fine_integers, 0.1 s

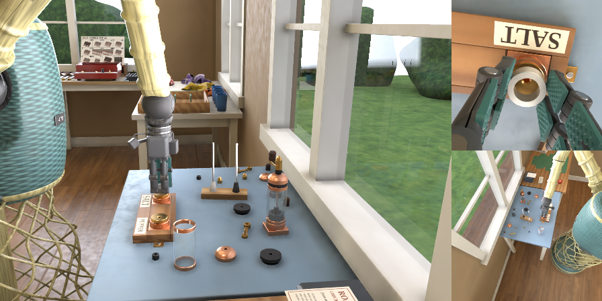R 493 -43 872, 0 0 -100, 1 100 0, 36. Base. Camera 711 -1111 1310, -3 95 -30, 100 4 1
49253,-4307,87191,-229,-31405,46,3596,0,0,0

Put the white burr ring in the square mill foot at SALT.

49268,-4324,86474,-227,-31415,41,0,0,0,-3
